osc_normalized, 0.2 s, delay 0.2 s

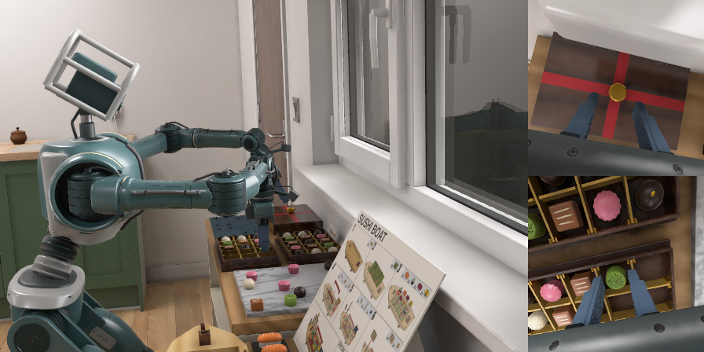R 462 -26 40, 0 0 -100, 1 -100 0, 32. L 576 332 90, 42 1 -91, 1 -100 0, 46. Base. Camera 249 -1777 544, 12 98 -18, 99 -13 -5

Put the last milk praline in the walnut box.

[-0.015, -0.069, 0.133, -0.001, 0.001, -0.186, 0.24, 0.000, 0.000, 0.000, 0.000, 0.000, 0.000, 0.16, 0.000, 0.000, 0.000]
